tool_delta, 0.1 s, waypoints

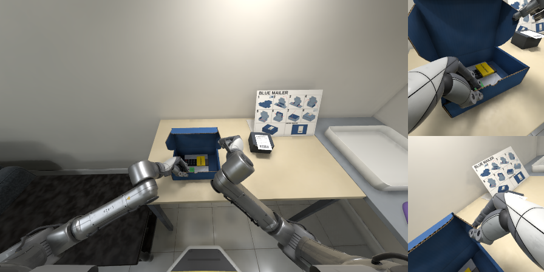R 85 473 436, -51 57 64, 79 0 62, 0, tips 17 41 134, 17 61 137, 7 49 68, -11 47 61. L -87 602 341, 53 85 -7, -13 0 -99, 0, tips 17 -43 134, 26 -57 135, 6 -56 134, -11 -53 130. Base. Head 0 45. Camera 666, 0 71 71, 100 0 0

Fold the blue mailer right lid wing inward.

R500496500506500496500t500500500i501497499m500499500r500500500 L500500500499500502500t501463480i494522489m499508495r500504498 B500500500 E500498
